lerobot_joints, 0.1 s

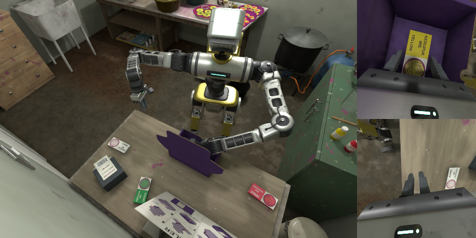R joints 123 108 -109 134 -85 95 -63, 274 -372 181, 14 14 -98, 99 0 14, 14. L joints 85 18 -109 88 -67 44 -51, 412 -58 40, -15 -53 -84, -96 28 0, 70. Torso joints 436. Base. Camera 866 27 969, -57 -19 -80, -26 96 -5
{"right_j1.pos": 123.1, "right_j2.pos": 108.2, "right_j3.pos": -108.6, "right_j4.pos": 133.6, "right_j5.pos": -84.6, "right_j6.pos": 95.3, "right_j7.pos": -62.7, "right_grip.pos": 13, "left_j1.pos": 84.8, "left_j2.pos": 18.5, "left_j3.pos": -109.0, "left_j4.pos": 87.6, "left_j5.pos": -67.3, "left_j6.pos": 44.5, "left_j7.pos": -50.8, "left_grip.pos": 63, "t1.pos": 436.4, "forward.pos": 0.0, "left.pos": 0.0, "turn_left.pos": 0.0}

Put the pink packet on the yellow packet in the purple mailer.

{"right_j1.pos": 123.1, "right_j2.pos": 108.3, "right_j3.pos": -108.6, "right_j4.pos": 133.7, "right_j5.pos": -84.6, "right_j6.pos": 95.3, "right_j7.pos": -62.8, "right_grip.pos": 13, "left_j1.pos": 85.9, "left_j2.pos": 18.8, "left_j3.pos": -108.6, "left_j4.pos": 88.5, "left_j5.pos": -67.0, "left_j6.pos": 45.1, "left_j7.pos": -50.0, "left_grip.pos": 63, "t1.pos": 436.6, "forward.pos": -0.1, "left.pos": 0.0, "turn_left.pos": 0.0}
